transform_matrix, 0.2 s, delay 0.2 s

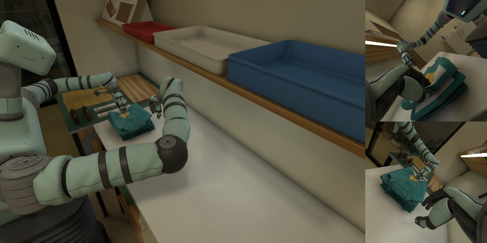R 574 12 129, 0 14 -99, 3 99 14, 28, tips 13 19 104, 18 59 105, 3 60 105. L 503 247 54, -1 -50 -86, -9 86 -50, 2, tips 13 -34 103, 18 -48 104, 3 -49 104. Base. Camera 239 -666 609, 47 67 -57, 82 -58 -1
right matrix: -0.999 0.034 0.005 0.574 0.034 0.990 0.138 0.012 0.000 0.138 -0.990 0.129; gripper: 0.028; thumb: 0.013 0.019 0.104; index: 0.018 0.059 0.105; middle: 0.003 0.060 0.105
left matrix: -0.996 -0.087 -0.007 0.503 -0.072 0.861 -0.504 0.247 0.049 -0.502 -0.863 0.054; gripper: 0.002; thumb: 0.013 -0.034 0.103; index: 0.018 -0.048 0.104; middle: 0.003 -0.049 0.104
base: 0.000 0.000 0.000

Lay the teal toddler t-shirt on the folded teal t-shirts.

right thumb: 0.013 0.019 0.105; index: 0.018 0.060 0.105
left matrix: -0.996 -0.087 -0.006 0.504 -0.073 0.869 -0.490 0.248 0.047 -0.487 -0.872 0.061; gripper: 0.015; thumb: 0.013 -0.024 0.105; index: 0.018 -0.054 0.106; middle: 0.003 -0.054 0.106
